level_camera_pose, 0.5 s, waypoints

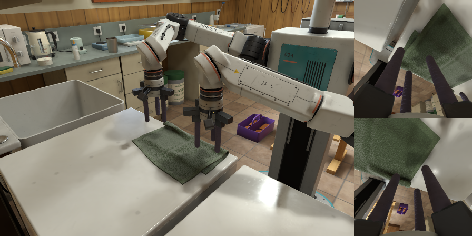R -87 413 808, 0 100 0, -90 0 -43, 57. L 90 413 621, 1 100 0, -100 1 -5, 57. Camera 488, -1 46 89, 100 2 0
R478603452500600500410500457057 L523603405501600500400501495057

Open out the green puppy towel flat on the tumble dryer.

R466605438500600500437500422057 L501605391500600500415500553057
